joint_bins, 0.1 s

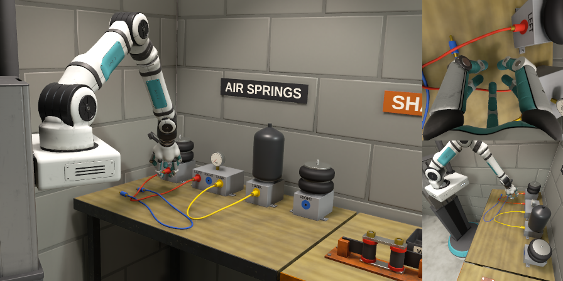R joints -39 48 99 65 16 14, 524 454 95, 17 45 -87, 81 -57 -13, 39, tips 0 -28 147, 26 -8 147, 16 22 147, -16 23 147, -27 -8 147. Torso joints 823. Base. Camera -171 -1192 591, 47 86 -20, 88 -47 3

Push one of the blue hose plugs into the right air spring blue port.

130 130 127 126 140 113 65 128 128 128 128 128 128 128 128 128 128 128 128 128 128 128 128 128 128 128
